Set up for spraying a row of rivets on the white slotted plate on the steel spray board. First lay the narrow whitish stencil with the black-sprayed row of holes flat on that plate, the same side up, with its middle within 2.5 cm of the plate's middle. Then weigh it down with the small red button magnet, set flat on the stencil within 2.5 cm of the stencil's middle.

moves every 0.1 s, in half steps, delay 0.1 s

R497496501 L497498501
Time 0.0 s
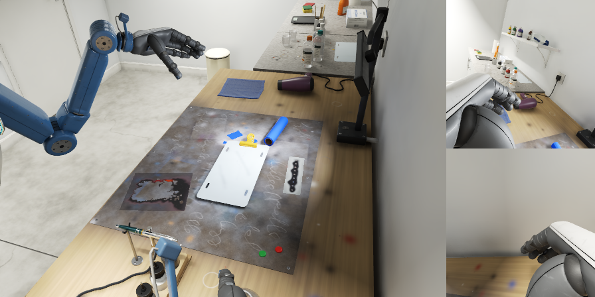C537 R513632326523561576593508465136t521485675i530648677m506649678r482650673l460647646e379653258 L467606521576560476458517411136t521515675i530352677m506351678r482350673l460353646e338665508

Li499500500m500502500
Li497500500m500527498r500515502l500503502
Li494500500m501563479r501559491l502531509
Li493500499m502577446r502584458l509576494
Lm503554439r503570425l510586454
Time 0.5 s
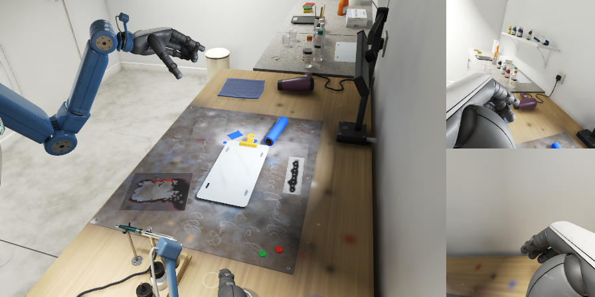C537 R513631326523561576593508465136t521485675i530648677m506649678r482650673l460647646e379653258 L467606521576560476458517411118t521516675i525352677m506401666r483393670l462374654e339665508

Lm502522458r502530440l506554436
Lm501504484r501506471l501513452
Lm500501491r501500495l499498479
Li500499500m500500493r501500493l501498491
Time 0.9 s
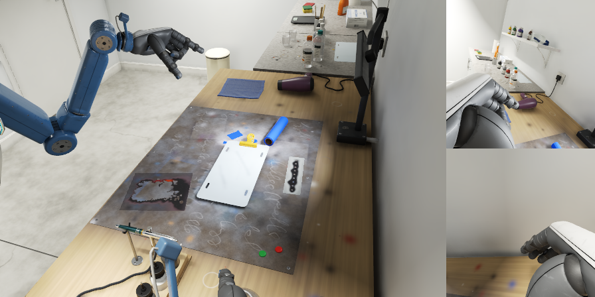C537 R513631326523561576593508465136t521485675i530648677m506649678r482650673l460647646e379652258 L467606521576560476458517411097t521516675i522357678m509438612r485443600l469445591e339665508

L505498493502504501500t500497501i500502500
L518498481503510503500t500493501i500506500l501500498
L540500464507518505500t500490501i500509500
L556504451508524507500t500489501i500509500
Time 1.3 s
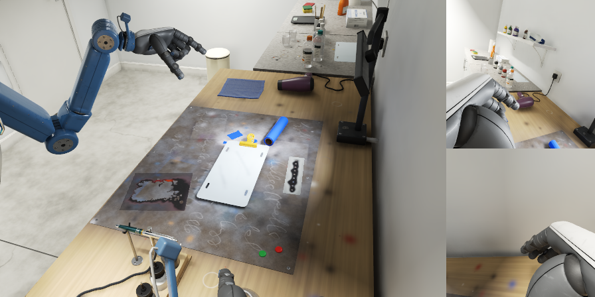C537 R513631326523561576593508465136t521485675i530648677m506649678r482650673l460647646e379653258 L470606519574562474454518413089t522510677i522362678m509438605r486443594l470445584e340664509

L567506440510528508500t500490500i500509500
L573508434512532509500t500490500i500510500
R496498500 L577512429513534510500t500490500i500511500
L577518429513536511500t499490500i499511500
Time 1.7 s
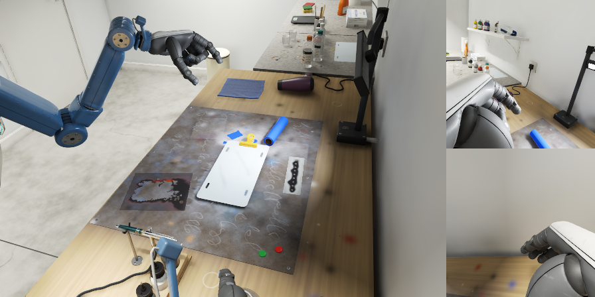C537 R513632326523561576593508465136t521485675i530648677m506649678r482650673l460647646e379652258 L484609506563569464436520426069t522497677i522375678m509438605r486443594l470445585e350659512

L575522429511536511500t499489500i499510500
L575524430512534509500t500490500i500510494
R497496501 L574528432512534509500t500491499i500511487
L574534432512534509500t501491494
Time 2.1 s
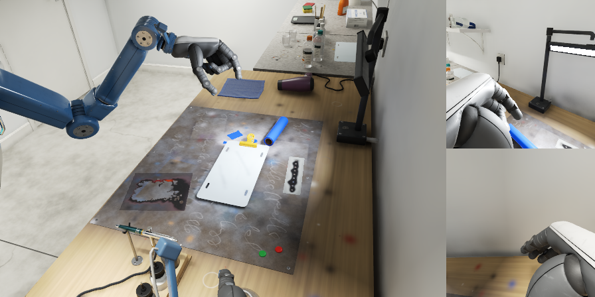C537 R513632326523561576593508465136t521485675i530648677m506649678r482650673l460647646e379653258 L499614491548577457419520445049t521484677i522390674m509438605r486443594l470445585e362652514

L574538432512534509500t500490487i500504491
L573540434512534509500t501491484i501503493
L572542436512534509500t500497491
L571546435512532509500t500498495i500500499
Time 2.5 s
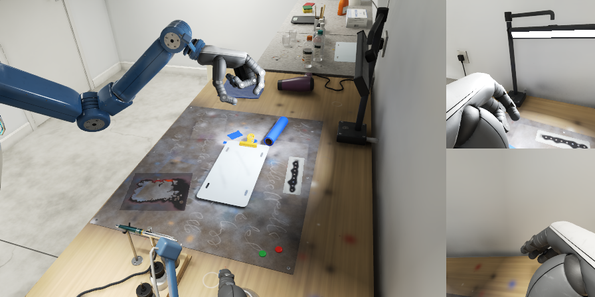C537 R513632326523561576593508465136t521485675i530648677m506649678r482650673l460647646e379653258 L512622479532583454408517466034t522472665i522396662m509438605r486443594l470445585e375644512

L569552435512532509500t500497499i501502499m500500499r500500499l500500499e564446491
L566554436512532507500t500499497i500500499m500500501r499500500l501500500e562438494
L564558441512532507500t500499501i500502499m501500500e567442477
L564560441510534508500t501501498i500499500m500500501l500500501
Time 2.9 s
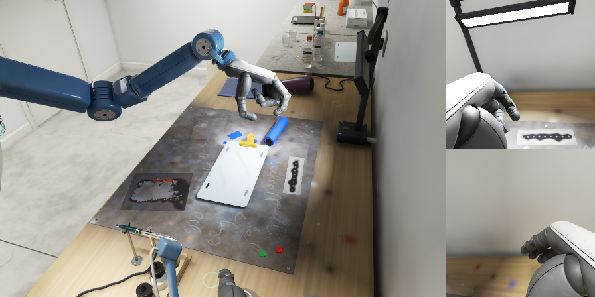C537 R513632326523561576593508465136t521485675i530648677m506649678r482650673l460647646e379653258 L527634465512589457401510493030t522469659i523398659m509438605r486443594l470445584e389633510

L561566442512532509500i500499500
L561570444512532507500t500500498
L552572450513528505500
L543566457509524504500
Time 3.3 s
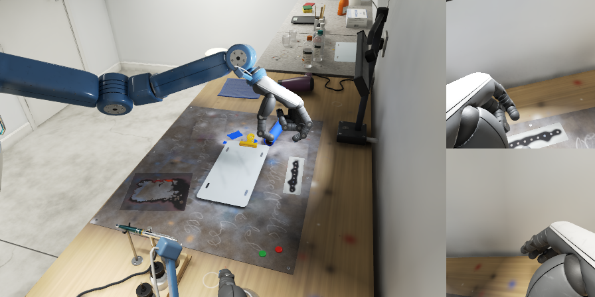C537 R513632326523561576593508465136t521485675i530648677m506649678r482650673l460647646e379653258 L539649454495593463402502518031t523470658i523397659m509438606r485443594l469445585e404622499

L530556467506514502500e544454453
L522548476e527464474
L513536490e515478489
L506524491501498496500e508490490
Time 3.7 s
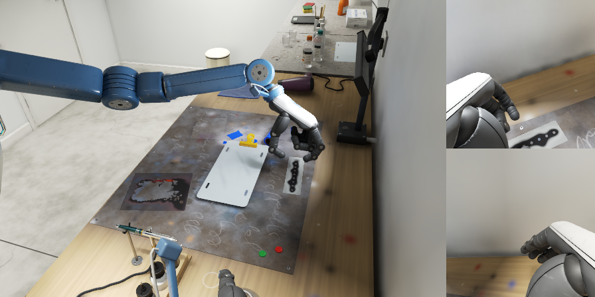C537 R513632326523561576593508465136t521485675i530648677m506649678r482650673l460647646e379653258 L545661448489594467404498528031t522470658i523397659m509438606r485443594l469445585e413612489

L502512494e508494490
hold
hold
hold
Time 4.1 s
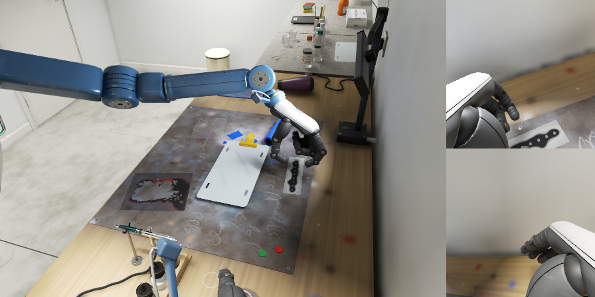C537 R513632326523561576593508465136t521485675i530648677m506649678r482650673l460647646e379653258 L546663447490594467404499527031t522470658i523397659m509438606r485443594l469445585e414611489

hold
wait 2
L493494502
hold
hold
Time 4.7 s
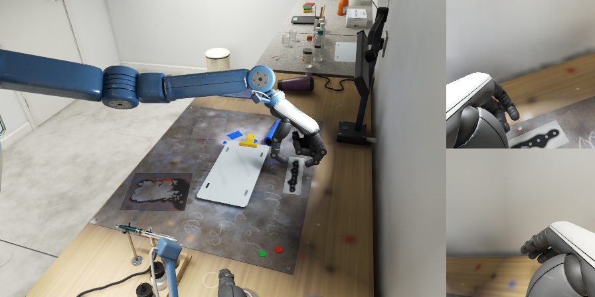C537 R513632326523561576593508465136t521485675i530648677m506649678r482650673l460647646e379653258 L546663447490594467404500527031t522470658i523397659m509438606r485443594l469445585e414612489

hold
hold
L497508503
L497522507
L496536509
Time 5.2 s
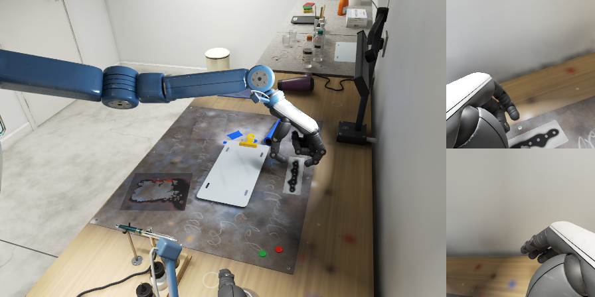C537 R513632326523561576593508465136t521485675i530648677m506649678r482650673l460647646e379653258 L546663447491594467404500527031t522470658i523397659m509438606r485443594l469445585e413612489

L499542508
L498540506
L497536503
L495526502
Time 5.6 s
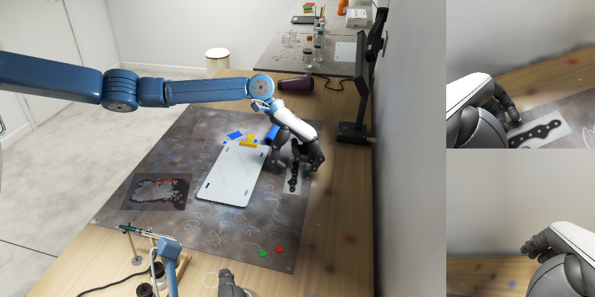C537 R513632326523561576593508465136t521485675i530648677m506649678r482650673l460647646e379653258 L546672449490594467404499527031t522470658i523397659m509438606r485443594l469445585e414614487

L496522500
L496516500500500500500
L496512500
L496508500
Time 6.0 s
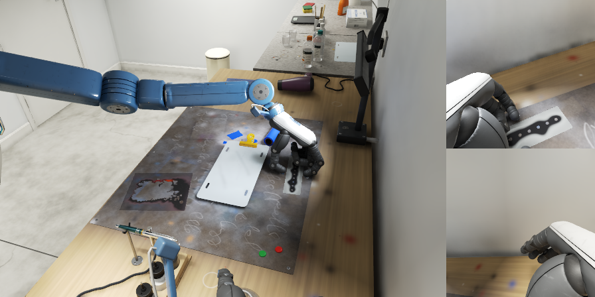C537 R512631326523561576593508465136t521485675i530648677m506649678r482650673l460647646e379652258 L546675449491594467404500527031t523470656i523397659m509438606r485443594l469445585e414614485

L495506502
Lt499500502
hold
hold
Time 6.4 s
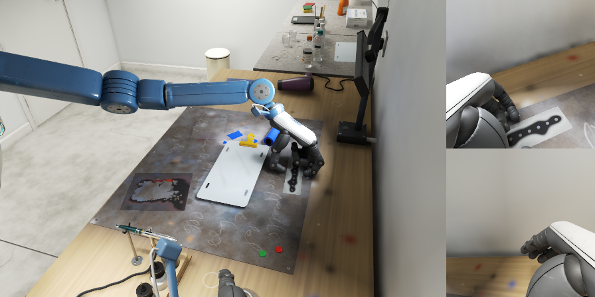C537 R513632326523561576593508465136t521485675i530648677m506649678r482650673l460647646e379653258 L546675449490594467404500527031t523470657i523398659m509438606r485443594l469445585e414614485

L496508500
Li499500501
L496506500t500497498i500503498
Lt501495497i501505497
L496504500
Lt500497499i501504499
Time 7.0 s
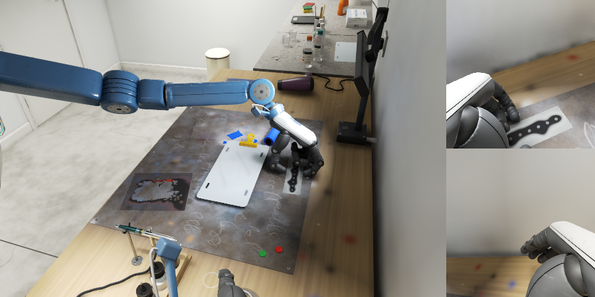C537 R513632326523561576593508465136t521485675i530648677m506649678r482650673l460647646e379653258 L546675449490594467404499527027t524467655i523400657m509438606r485443594l469445585e414614485

Lt499503502i500500501
Lt499501502i500502500m500500497r500499498l501500498
L495500502t499500501m500501495r500500496l501499496
L495502502t500498499i501504499r500500496
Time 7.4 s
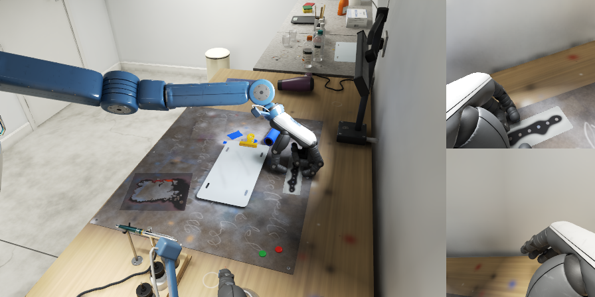C537 R513632326523561576593508465136t521485675i530648677m506649678r482650673l460647646e379653258 L546675449490594467404499527025t524466655i524402657m509438605r485443594l469445585e414614485

L495504502m500500496r500500496l501499496
Lm500499496r500499496l500499497
Li500504499
Lr500499498
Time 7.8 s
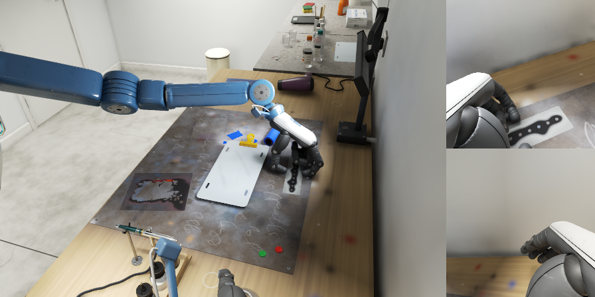C537 R513632326523561576593508465136t521485675i530648677m506649678r482650673l460647646e379653258 L546675449490594467404500527025t525467655i524402656m509438599r486443588l470443579e414614485

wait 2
L496498500
L493494502e504490500
L491484501e503486510
L488472504e499488519
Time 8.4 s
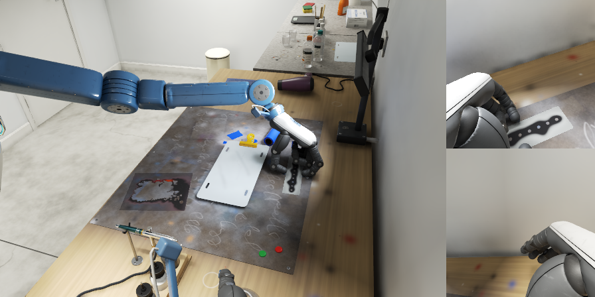C537 R513632326523561576593508465136t521485675i530648677m506649678r482650673l460647646e379653258 L546675449490594467404499527025t524467655i524403656m509438598r486442587l469443578e414614486

L474456505e487500533
L454450508
L428452515500504500500
L405460518
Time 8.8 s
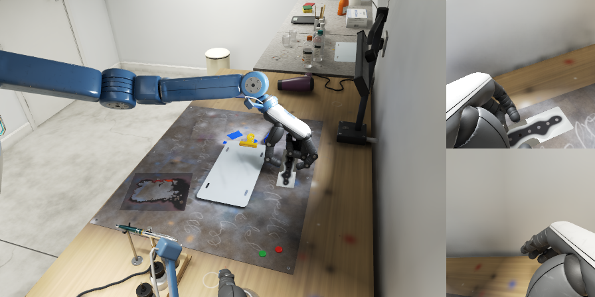C537 R513632326523561576593508465136t521485675i530648677m506649678r482650673l460647646e379653258 L540667450491594467404500527025t524467655i524403656m509438598r486442587l469443578e409616495

L389474521497506501500
L382488520497506503500
L384504521499508504500e423548554
L389520521499508504500
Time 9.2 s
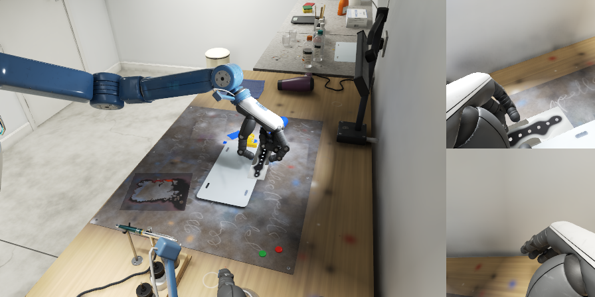C537 R513631326523561576593508465136t521485675i530648677m506649678r482650673l460647646e379653258 L518663453491594468404501529025t524467655i524403656m509438598r486442587l469443578e393625512

L407532517
L430540513498506506500
L458538507
L479532505
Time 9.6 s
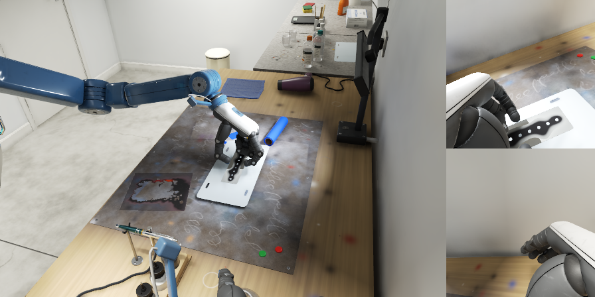C537 R513631326523561576593508465136t521485675i530648677m506649678r482650673l460647646e379653258 L502670456489594468405500533025t524467655i524403656m509438598r486442587l469443578e378634520

R498498499 L492520503
L495514502
hold
hold
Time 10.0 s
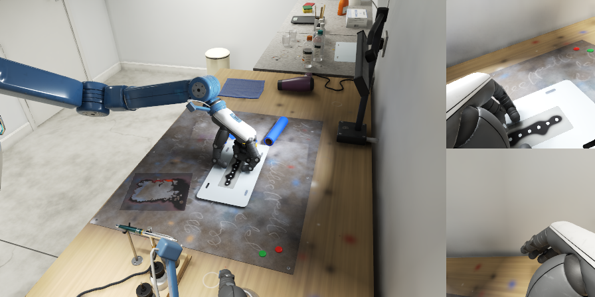C537 R513632326523561576593508465136t521485675i530648677m506649678r482650673l460647646e379652258 L500674457488594468406499533026t524467655i524403656m509438598r486442587l469443578e376636520

hold
L497498501i500502499m500500499
L497494501t500499500i500501500
L498486499t500501500i500499500m500500501
L500478496m500500501
L504468480t500502500
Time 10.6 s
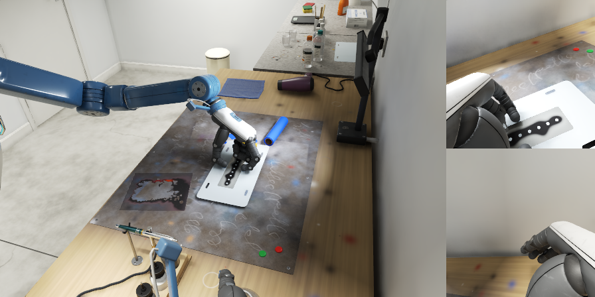C537 R513632326523561576593508465136t521485675i530648677m506649678r482650673l460647646e379653258 L500672457488594468406499533026t524467655i524402656m509438597r486442587l469443578e376636520

L510464459i500497500m500500503r500500503l500500502
L518464432501498498500t499500500m500500505
R497498501 L523468414501496498500m500500506r500500503l500500502
L527474403499496497500r500500503l500500502
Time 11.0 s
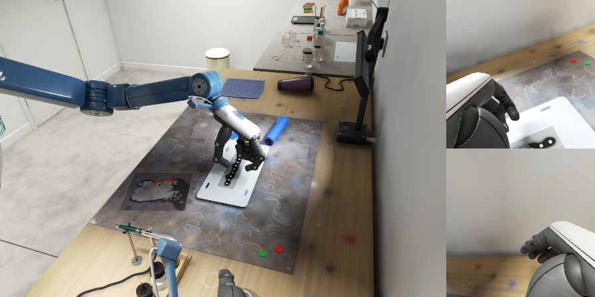C537 R513632326523561576593508465136t521485675i530648677m506649678r482650673l460647646e379652258 L503666447488594468405499533029t523469655i524400656m509438602r486442589l469443580e381634518

L528480401499496497500t500499500m500500502r500500503l501500502
L526488401499496497500m500500501r500500503l501500502
L526492401501494496500m500500501r500501502l501501502
L526494401501494496500e544496438
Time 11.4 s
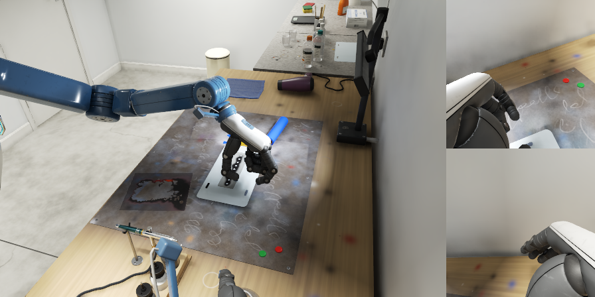C537 R513632326523561576593508465136t521485675i530648677m506649678r482650673l460647646e379653258 L509663427490594467405500530028t523468655i524399656m509438605r486442593l469443583e390634507

L527496399500494496500e543494435
L528500401500496496500l501501501
L527504399500496496500
L528506401500494496500e537494427
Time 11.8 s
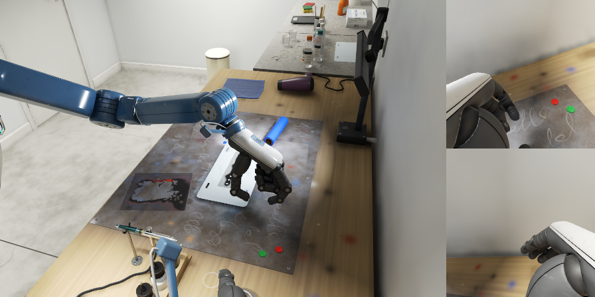C537 R513632326523561576593508465136t521485675i530648677m506649678r482650673l460647646e379652258 L516663406492594467404501527028t523468655i524399656m509438605r486443594l470444584e399633494

L526508401500494496500e543472446
L524512413e545454466
L519514430500496496500e543446478
L513514451e532456485
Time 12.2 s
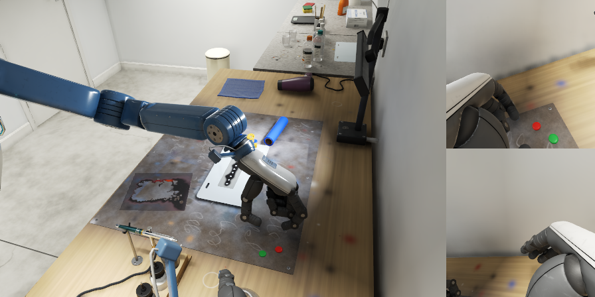C537 R513632326523561576593508465136t521485675i530648677m506649678r482650673l460647646e379653258 L522666387494594468403502524028t523468655i524399656m509438605r486443594l470445585e407628483

L508512469e523464492
L503510486e517474496
L500508494e511482500
hold
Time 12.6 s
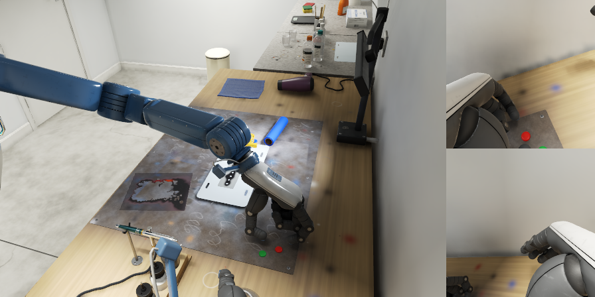C537 R513632326523561576593508465136t521485675i530648677m506649678r482650673l460647646e379653258 L524669381495594467403503523028t523468655i524399656m509438605r486443594l470445585e412620482

hold
hold
L497502501t501496500i500502500e507492494
L500508500t501493500i500505500e509486493
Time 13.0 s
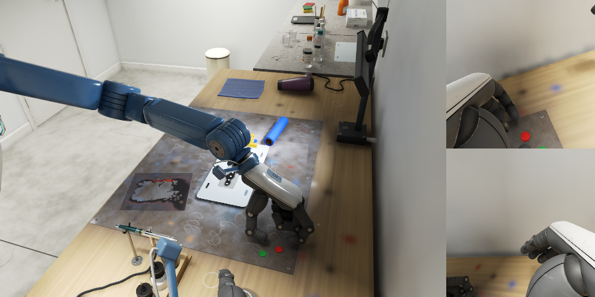C537 R513632326523561576593508465136t521485675i530648677m506649678r482650673l460647646e379653258 L524669381496594467403504523028t523468655i524399656m509438605r486443594l470445585e413619482

L503512499i501508500e512484492
L503514499i500505500e513486490
L503512499500500500500t500498500i500505500e510486491
L500510500i500504500e509484493
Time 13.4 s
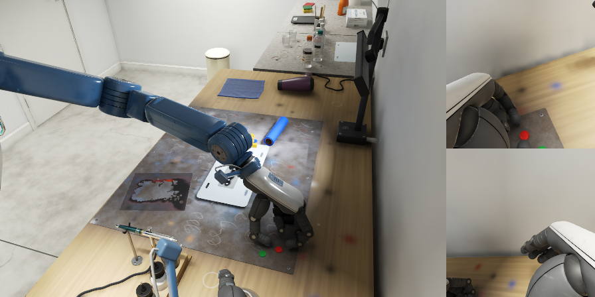C537 R513632326523561576593508465136t521485675i530648677m506649678r482650673l460647646e379653258 L525672381496594467403503523017t524461655i524406657m509438605r486443594l470445585e414616482

L497508501t500498500e510484495
L497506501t500497500e508486497
L497504501t500500499i500502499e508486497
L496502500t500497498i501506498m500500498r500499498l500500498e508486497
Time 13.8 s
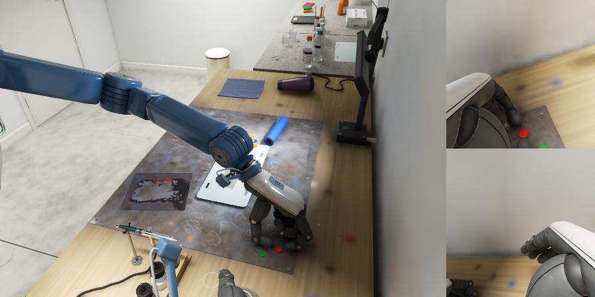C537 R513632326523561576593508465136t521485675i530648677m506649678r482650673l460647646e379653258 L525675381495594467403503523013t524458655i524409657m509438605r486443594l470445585e415613483

L496502500t500499500i500501500m500500501r500499500l500500501e510482497
L497500501t500498500i500502500m500500501l500499500e510482497
Lt500500501i499498501r500500501l500500501
Li500499500
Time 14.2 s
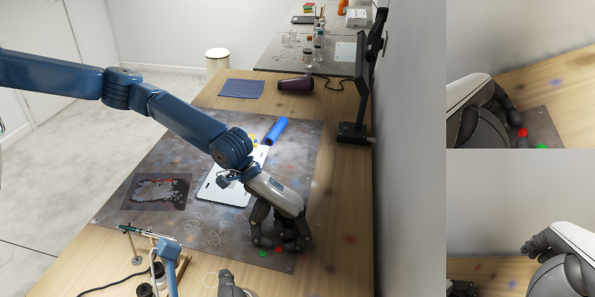C537 R513632326523561576593508465136t521485675i530648677m506649678r482650673l460647646e379653258 L525675380495594467403503523010t524457654i525411656m509439605r486442594l470444584e416610484

Lt500500501
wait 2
L500500500
L505500498
L516500491
L532500485
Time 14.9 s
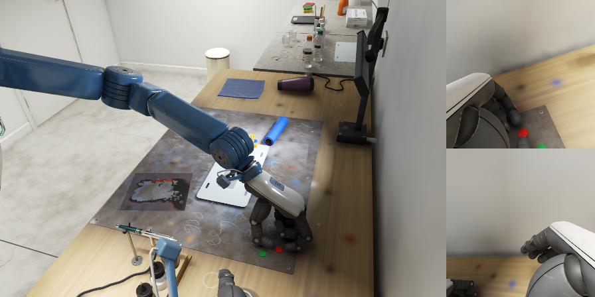C537 R513632326523561576593508465136t521485675i530648677m506649678r482650673l460647646e379653258 L526675380495594467403503523011t525457655i525410656m509438605r486443594l469445585e417609483

L543500478
L548502476
L547500478t500498500
L547500478
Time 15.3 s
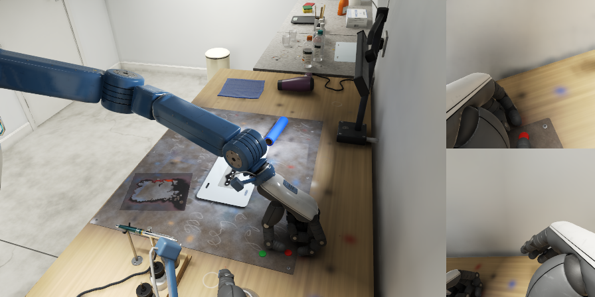C537 R513632326523561576593508465136t521485675i530648677m506649678r482650673l460647646e379653258 L533675377494594467403502524013t524459655i525410656m509438605r486443594l469445585e420607473

L540502481t500497500
L524500488
L510500497501498496500
hold
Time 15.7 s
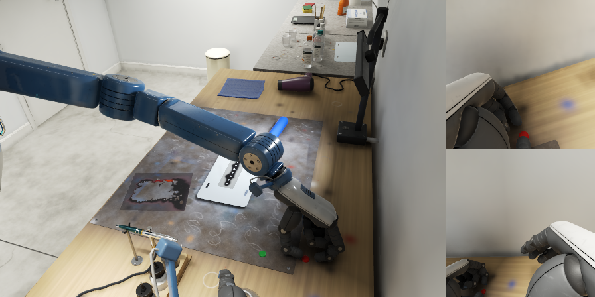C537 R513632326523561576593508465136t521485675i530648677m506649678r482650673l460647646e379653258 L542675373494594467403502524010t525455655i525410656m509438605r486443594l470445585e423606461

Lt500501500
hold
hold
Lt499498500i500503500
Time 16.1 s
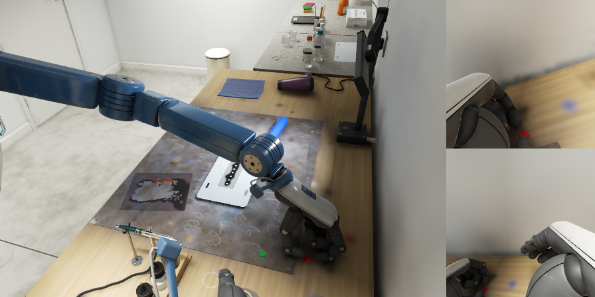C537 R513632326523561576593508465136t521485675i530648677m506649678r482650673l460647646e379653258 L542676373495594468403503523010t525455654i525410656m509438605r486443594l470445585e423606461

Lt499496500i500505500
Lt500496500
Lt500497500i501505500
Lt500498500i501505500
Lt500498500i501505500
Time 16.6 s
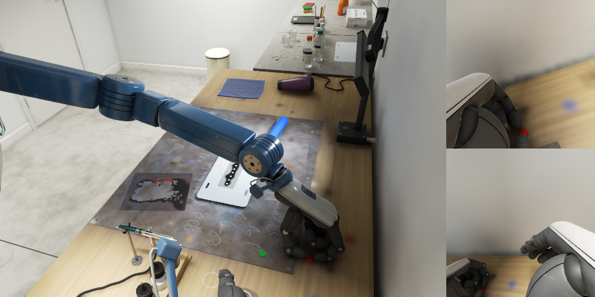C537 R513632326523561576593508465136t521485675i530648677m506649678r482650673l460647646e379653258 L542676373495595468403503523004t524452654i525415657m509438605r486443594l470445585e423606461

Lt500497500i500505500
Lt500501501i500501500
Lt500499499i500502498m500500498r500500498l501500498
Lm500500496r500500496l501499496
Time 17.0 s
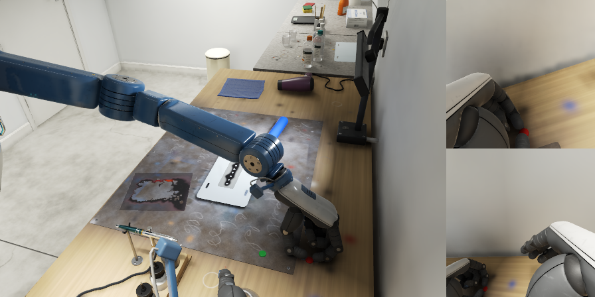C537 R513632326523561576593508465136t521485675i530648677m506649678r482650673l460647646e379653258 L542675373496594468403503523001t525451655i526419658m509438605r486443594l470445585e423606461

L496494500t500498499i500503498m500500495r500500496
L494488504i500503499m500500495r500500496l500499497
L490480515m500500496r500499497l500499497e503488514
L481474531t500497499r500499497e503478542
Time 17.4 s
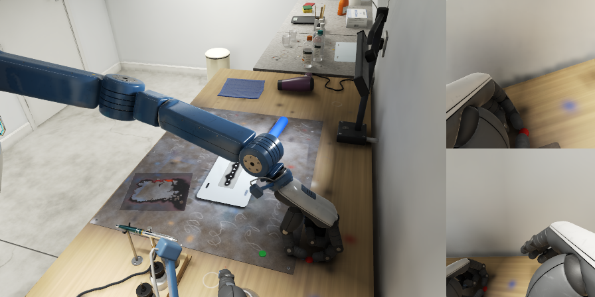C537 R513632326523561576593508465136t521485675i530648677m506649678r482650673l460647646e379653258 L542675373496595468403503523001t525451654i526419656m509438600r486443589l470444581e423605461

L471472553e499476568
L463472573e489484588
L456474590e478494599
L450476599e467510601
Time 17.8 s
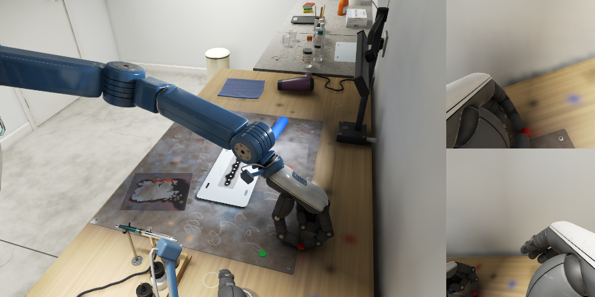C537 R513632326523561576593508465136t521485675i530648677m506649678r482650673l460647646e379653258 L539671380496595468403504523001t524451654i526419657m509438598r486442587l470443578e422601476

L448482604
L446486605
L448488606
L448490606
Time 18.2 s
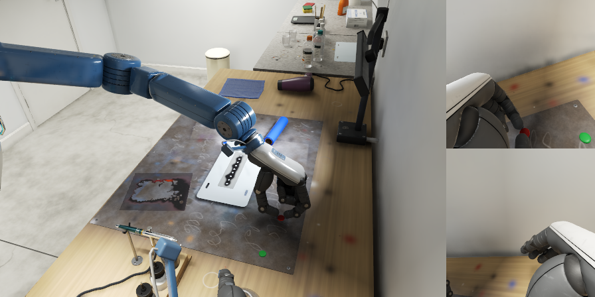C537 R513632326523561576593508465136t521485675i530648677m506649678r482650673l460647646e378653258 L528667402497595468403505523001t524451654i526419657m509438598r486442587l470443578e413603499

L447494608e449498585
L447496608e446494582
L447498608e444496577
L446502605e440500571
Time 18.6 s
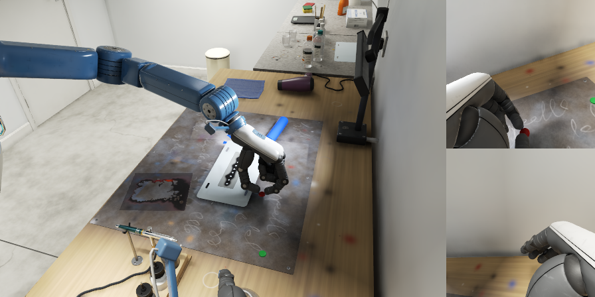C537 R513632326523561576593508465136t521485675i530648677m506649678r482650673l460647646e379653258 L518666424497595468403505523001t524451654i526419657m509438598r486442587l470443578e401603518

L448508606e438502566
L448510606e437500561
L453514598
L460518579
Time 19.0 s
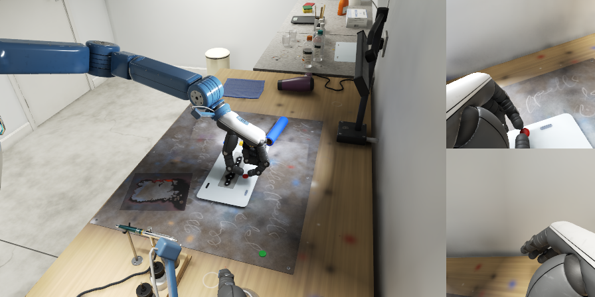C537 R513632326523561576593508465136t521485675i530648677m506649678r482650673l460647646e379653258 L509667442497595468403504523001t524451654i526419657m509438598r486442587l470443578e388603533

L472520556
L482520536
L488516519
L494512510
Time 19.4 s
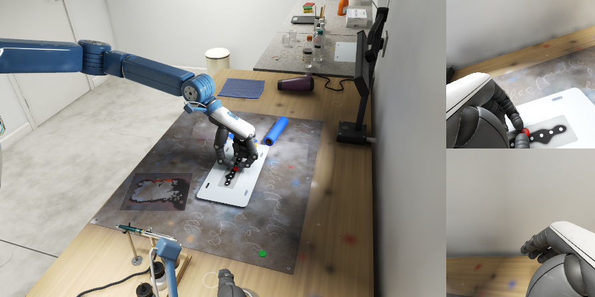C537 R513632326523561576593508465136t521485675i530648677m506649678r482650673l460647646e378653258 L502672457496594467403504523001t524451654i526419657m509438598r486442587l470443578e379605539

L496506505
hold
hold
hold
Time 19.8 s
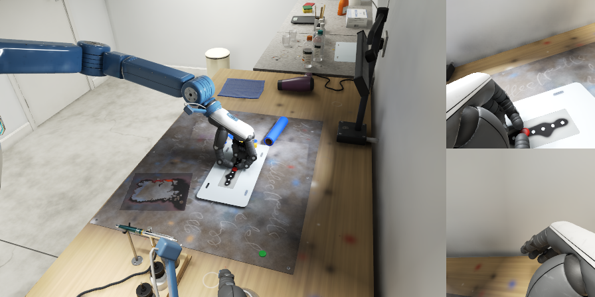C537 R513632326523561576593508465136t521485675i530648677m506649678r482650673l460647646e379652258 L501674458496594467403503523001t524451654i526419657m509438598r486442587l470443578e378605540

hold
L498496499t500499500i500501500
L496494499t499500500i500501500
L496490499t500501500i500499500
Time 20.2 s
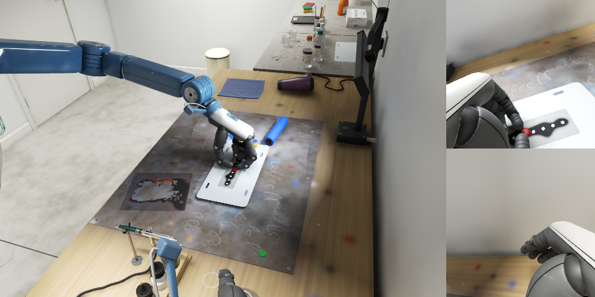C537 R513632326523561576593508465136t521485675i530648677m506649678r482650673l460647646e379653258 L501673458495594468403503523001t524451654i526419657m509438598r486442587l470443578e378605540

L497486501
L497474501t501502500i500498500
L495462502500498500500t500505500i499494500m500500503r500500503l500500502e504480506
L493444502500490500500t500508500i499491500m500501505r500502504e499470513
